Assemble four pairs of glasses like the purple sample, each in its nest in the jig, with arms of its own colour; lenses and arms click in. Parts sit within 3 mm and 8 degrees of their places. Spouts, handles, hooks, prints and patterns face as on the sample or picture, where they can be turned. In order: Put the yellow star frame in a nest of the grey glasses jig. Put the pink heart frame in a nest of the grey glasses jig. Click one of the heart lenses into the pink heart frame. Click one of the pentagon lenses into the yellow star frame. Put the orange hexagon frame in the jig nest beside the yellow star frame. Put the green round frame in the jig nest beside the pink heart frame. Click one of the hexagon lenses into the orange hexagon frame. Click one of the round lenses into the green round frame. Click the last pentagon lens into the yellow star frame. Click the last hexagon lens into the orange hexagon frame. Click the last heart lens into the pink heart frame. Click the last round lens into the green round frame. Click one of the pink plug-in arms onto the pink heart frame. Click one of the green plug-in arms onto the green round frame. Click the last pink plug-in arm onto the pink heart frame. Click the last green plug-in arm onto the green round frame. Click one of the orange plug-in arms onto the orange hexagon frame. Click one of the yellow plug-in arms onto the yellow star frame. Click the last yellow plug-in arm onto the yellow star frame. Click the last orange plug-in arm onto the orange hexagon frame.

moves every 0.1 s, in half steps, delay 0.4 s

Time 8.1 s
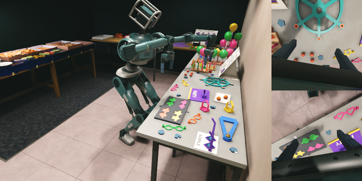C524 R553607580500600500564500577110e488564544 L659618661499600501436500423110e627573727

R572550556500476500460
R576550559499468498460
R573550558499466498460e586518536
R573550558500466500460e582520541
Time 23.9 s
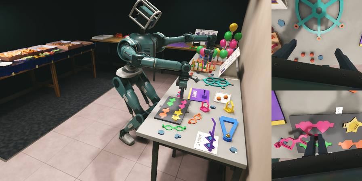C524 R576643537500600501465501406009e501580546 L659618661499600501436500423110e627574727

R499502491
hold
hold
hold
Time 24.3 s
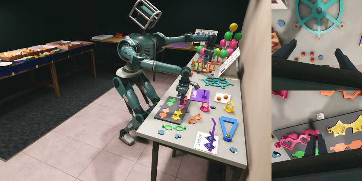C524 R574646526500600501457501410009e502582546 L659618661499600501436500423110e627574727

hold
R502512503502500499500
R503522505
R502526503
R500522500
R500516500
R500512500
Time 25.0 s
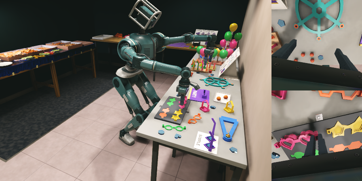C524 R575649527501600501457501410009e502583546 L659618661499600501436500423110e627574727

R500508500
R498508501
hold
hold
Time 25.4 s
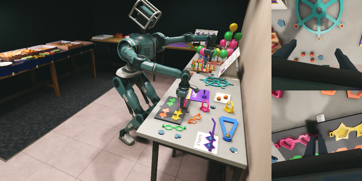C524 R575652527501600501457501410009e503584546 L659618661499600501436500423110e627574727

R497504499502502499500
R497502499
R497502499498500501500
R498502501497500502500
R501502502
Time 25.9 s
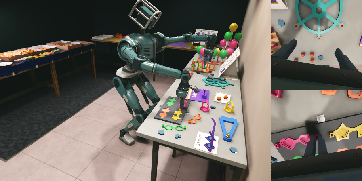C524 R575652527501600501457502410009e503585546 L659618661499600501436500423110e627574727

R500504500500502500500
R500506500500500500500
hold
R500504500500498500500
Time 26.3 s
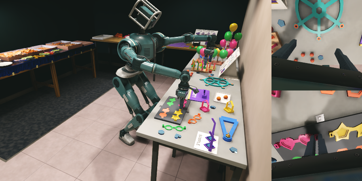C524 R575653527501600500456500410009e502585546 L659618661499600501436500423110e627574727

R500504500500500500500
hold
hold
R500504500500500500511
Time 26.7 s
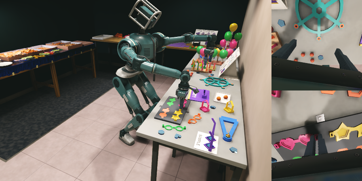C524 R575653527501600501457501410009e502585546 L659618661500600501436500423110e627573727

hold
hold
hold
R500488500e497490499
R500470500e494476499
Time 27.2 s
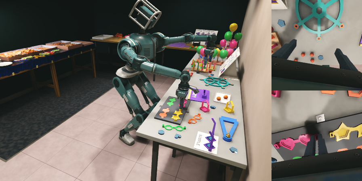C524 R575653527501600501456501410014e503585546 L659618661499600501436500423110e627574727

R503454517500492500500e493476497
R507450545500480500500e492474495
R510456566500460500524
R512466573500436500500
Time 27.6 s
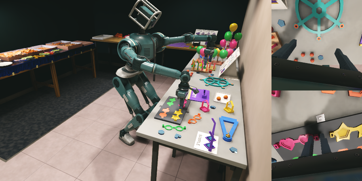C524 R575652527501600501456501410020e502583546 L659618661499600501436500423110e627573727

R513480574501422502500
R512488573501418502500
R511492575502416499500
R511498575502418499500
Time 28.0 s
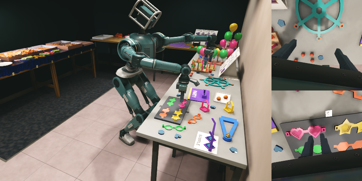C524 R576642537501600500477501403028e501578546 L659618661499600501436500423110e627573727

R512506577500418500500
R513512574501418502500
R512516573501424502500
R511520571500434500500
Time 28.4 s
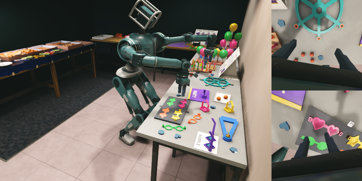C524 R578639553501600501537501407044e503577546 L659618661499600501436500423110e627573727

R509520565500452500500
R508518551500476500500
R505514535e516500507
hold
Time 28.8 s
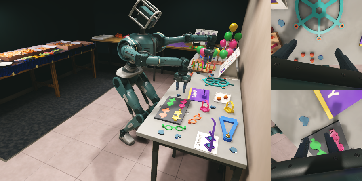C524 R580642571500600501585501448044e509579548 L659618661499600501436500423110e627573727

hold
R500500500
hold
R500508500
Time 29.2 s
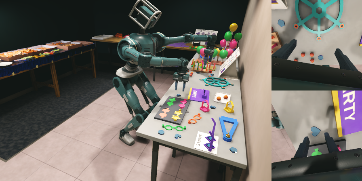C524 R581645578499600500590501457044e512580550 L659618661499600501436500423110e627573727

R499518498
R499530498
R499536498
R499536498
R500528500
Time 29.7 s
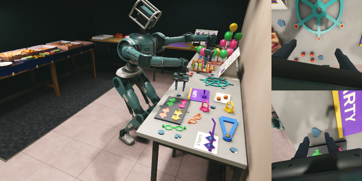C524 R581646579500600501590501457044e512581550 L659618661499600501436500423110e627573727

R500518500
R500512500
hold
hold
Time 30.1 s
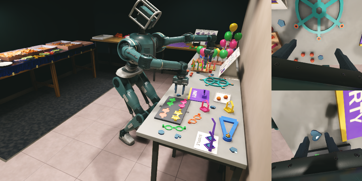C524 R581654578500600501590501457044e512584550 L659618661499600501436500423110e627573727

R500500500500500500460
R500500500500500500460
R500500500500500500460
R500500500500500500467
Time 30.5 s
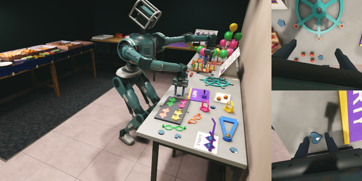C524 R581656578500600501590501457044e513585550 L659618661499600501436500423110e627573727

hold
hold
R500478500
R501456497500504500500
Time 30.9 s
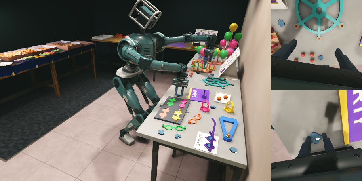C524 R581656578500600501590501457031e513585550 L659618661499600501436500423110e627573727

R501444486500522500500
R500446474500544500500
R499460472500564500500
R502474477500580500500
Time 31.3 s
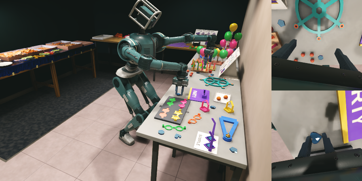C524 R581651578500600501590500456031e512583550 L659618661499600501436500423110e627573727

R501484478500586500500
R501486478500588500500e493488497
R500488477500586500500e494486499
R501492476500586500500
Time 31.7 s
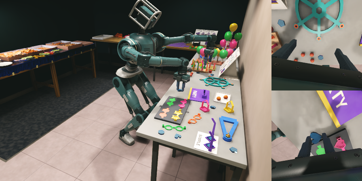C524 R581642573500600501562501422031e510579549 L659618661499600501436500423110e627573727

R501494476500588500500
R501490476500588500500
R500496477500588500500
R500500474500588500500
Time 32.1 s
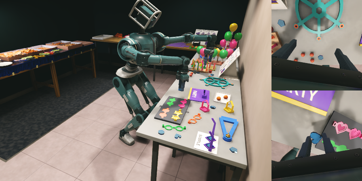C524 R581640567500600501495501400031e509577548 L659619661499600501436500423110e627574727

R500502474500588500500
R500504474500588500500
R501508476500588500500
R501510476500586500500
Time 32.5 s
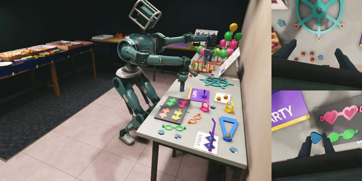C524 R582639563500600501442501419031e508577548 L659618661499600501436500423110e627574727

R501510476500586500500e500496500
R500510477500588500500
R500514477500588500500
R500520474500582500500
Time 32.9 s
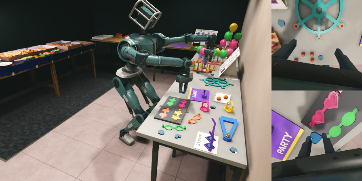C524 R582640557501600501405501470031e507578548 L659618661499600501436500423110e627574727

R502524468500556500500
R502526468498526501500
R500516481500508500500
R500506493
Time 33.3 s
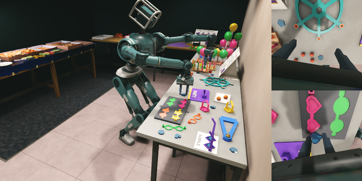C524 R582643552501600501405500532031e507578548 L659619661499600501436500423110e627573727

hold
hold
hold
hold
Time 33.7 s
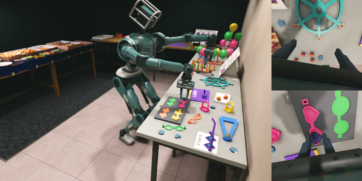C524 R583647548501600501410500544031e508580548 L659618661499600501436500423110e627573727

R499498503
hold
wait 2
R502510499
R502520499
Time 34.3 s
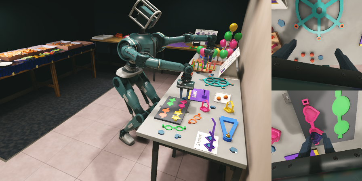C524 R583647548501600501410500543031e508580548 L659618661499600501436500423110e627573727

R500524500
R500520500
R500516500
R500514500
R500518500
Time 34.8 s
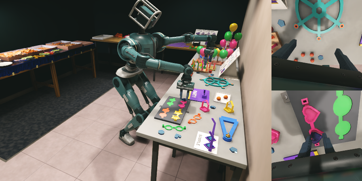C524 R583651548501600501410500543031e508582548 L659618661499600501436500423110e627573727

R500522500
R501532502
R500540500
R498542501500500500500
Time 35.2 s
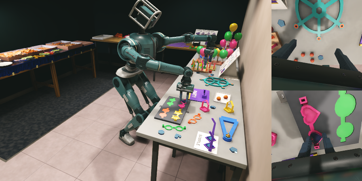C524 R583653548501600501410500544031e508583548 L659618661500600501436500423110e627573727

hold
hold
hold
R500522500
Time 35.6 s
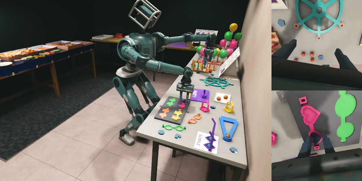C524 R583653548501600500410500544031e509583549 L658618661500600501436500423110e627573727

R501504502
R501500502
R501500502500500500510
R500500500500500500508
R500500500
hold
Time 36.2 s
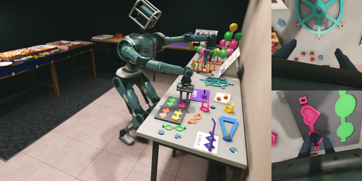C524 R583653548500600500410500544031e509583548 L659619661499600501436500423110e627573727

R500496500 L501504502
R497478499 L512514512
R493456500 L526526526500496500460
R470440497 L541542543500480500460
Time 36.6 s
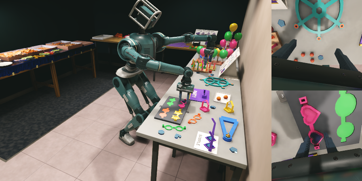C524 R583653548500600500410500544039e509583548 L659618661500600501436500423110e627573727

R443432495500500500540 L551554556500460500460
R421436494500500500540 L557560561500442500460
R410442495500500500540 L560562564499432498460
R404448493501500502540 L562560565499430498466
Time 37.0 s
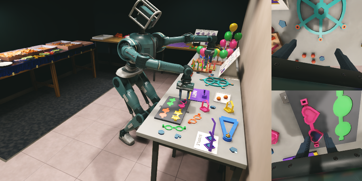C524 R581647548500600500410500543039e505579547 L662622664499600501438500422101e626575730

R403450494501500502540 L562556565500432500500
R403452494501500502532e402480502 L557548561500440500500
R401452493 L551540553499452498500e501506497
R400452494 L542530545501472497500
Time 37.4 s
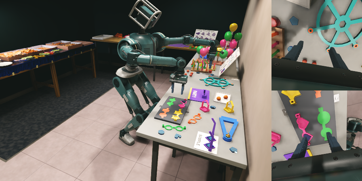C524 R564633546501600499410501543064e486573543 L675635678499600501477500403065e625580734

R401452493 L532520532501490497500
R403452492 L518512517
R404454493 L507504507
R414458494
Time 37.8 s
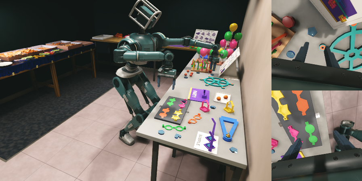C524 R543623544501600499410501543099e465570544 L686645691499600500518500402045e625582733

R429464495
R446472496
R458480497
R478490499
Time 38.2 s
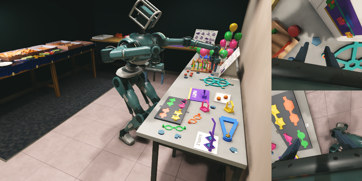C524 R523613542501600499410501544100e447572549 L689647694500600500519500402045e625583733

hold
hold
hold
hold
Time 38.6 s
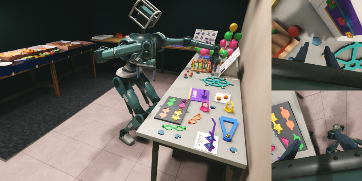C524 R512607541500600499410501543100e440574552 L689647694500600501519500402045e625583733

R499500498
hold
hold
R500502500
hold
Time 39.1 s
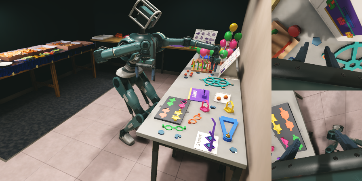C524 R512607541500600499410500543100e440574552 L689647694500600501519501402045e625583733

hold
L499514498
L501528497501500502500
L501536497
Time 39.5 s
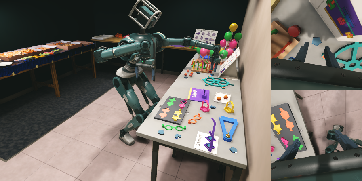C524 R512607541500600499410500543100e440574552 L689647694500600501519501402045e625583733

L502538499
L500532500
L500524500
L500514500
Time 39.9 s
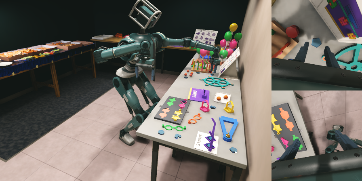C524 R512607541500600499410500543100e440574552 L689652694499600501519501402045e625585731

L500508500
L500504500
hold
L500500500500498500460
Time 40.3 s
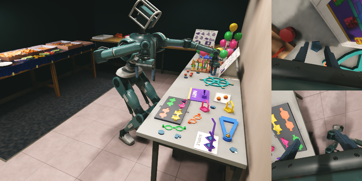C524 R512607541500600499410500543100e440574552 L689657694500600501519501402045e626587730

L500500500500498500460
L500500500500500500460
L500500500500500500467
hold
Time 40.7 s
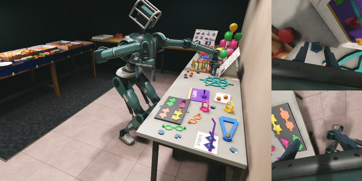C524 R512607541500600499410500543100e440574552 L689658694500600501520501402042e626587730

hold
L500480500
L495458496500504500500
L481440481500514500500
L465438465500530500500
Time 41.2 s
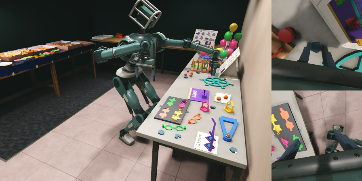C524 R512607541500600499410500543100e440574552 L689658694500600501520501402031e626587730

L454448456500554500500e496476517
L450460453501574502500e498480508
L448472450501584502500e499488503
L447476448499586503500e498494501
